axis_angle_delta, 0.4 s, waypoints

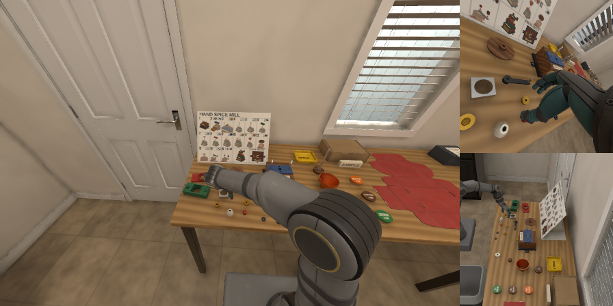R 423 157 95, 0 0 -100, 69 -72 0, 50, tips 13 8 104, 20 70 105, 5 71 105. Base. Camera 25 165 630, 78 5 -63, 6 -100 0

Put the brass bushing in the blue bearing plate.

position: -1.6 8.5 -4.9; rotation: 0.01 0.01 -1.00 14.3; gripper: 5.0; thumb: 0.0 0.0 0.0; index: 0.0 0.0 0.0; middle: 0.0 0.0 0.0
base: 0.0 0.0 0.0
